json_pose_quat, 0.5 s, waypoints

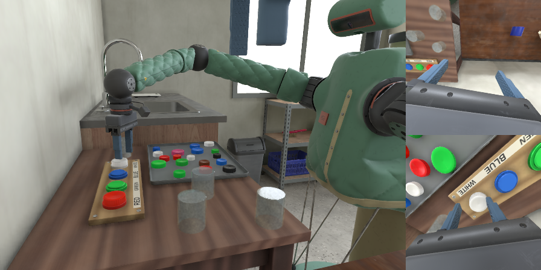R 816 11 59, 0 0 -100, 25 97 0, 57. L 559 523 333, 0 0 -100, 0 100 0, 110. Camera 621 776 301, -6 -97 -24, -100 6 1
{"right": {"position": [0.816, 0.011, 0.059], "rotation": [0.002, 0.127, 0.992, 0.001], "gripper": 0.057}, "left": {"position": [0.559, 0.523, 0.333], "rotation": [0.001, 0.000, -1.000, 0.001], "gripper": 0.110}}

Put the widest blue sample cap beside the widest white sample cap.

{"right": {"position": [0.645, -0.103, 0.061], "rotation": [-0.002, 0.224, 0.975, 0.002]}, "left": {"position": [0.558, 0.522, 0.334], "rotation": [0.001, 0.000, -1.000, 0.000]}}
